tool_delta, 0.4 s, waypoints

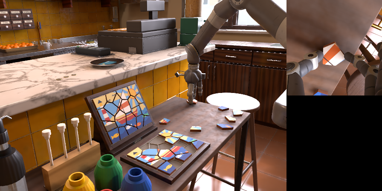R 266 486 1324, 0 100 0, 36 0 93, 48, tips 0 -37 175, 30 101 174, 0 34 177, -30 103 173. Base. Camera 517, -1 33 94, 100 3 0

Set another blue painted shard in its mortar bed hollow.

R500478470500500505485t500505499i500497502m500491498r500499500 B500500500
